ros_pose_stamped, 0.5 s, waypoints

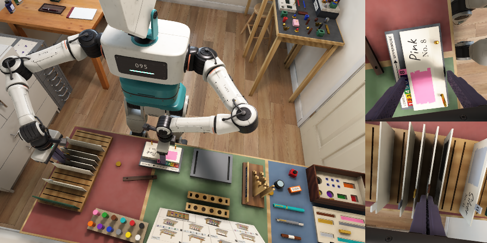R 459 -323 76, 0 0 -100, 100 -5 0, 2. L 324 127 49, 0 0 -100, -100 1 0, 93. Base. Camera 743 226 1032, -53 -4 -85, -16 99 5
right_pose: {position: {x: 0.4588, y: -0.3228, z: 0.0762}, orientation: {x: 0.723, y: 0.690, z: -0.001, w: 0.000}}
right_gripper: {position: 0.0023}
left_pose: {position: {x: 0.3244, y: 0.1274, z: 0.0486}, orientation: {x: 0.704, y: -0.710, z: 0.003, w: 0.000}}
left_gripper: {position: 0.0928}
base: {forward: 0.0000, left: 0.0000, turn_left: 0.000}

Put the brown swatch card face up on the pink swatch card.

right_pose: {position: {x: 0.4588, y: -0.3227, z: 0.1210}, orientation: {x: 0.724, y: 0.690, z: -0.002, w: -0.001}}
right_gripper: {position: 0.0003}
left_pose: {position: {x: 0.3259, y: 0.1254, z: 0.0858}, orientation: {x: 0.701, y: -0.713, z: 0.006, w: -0.002}}
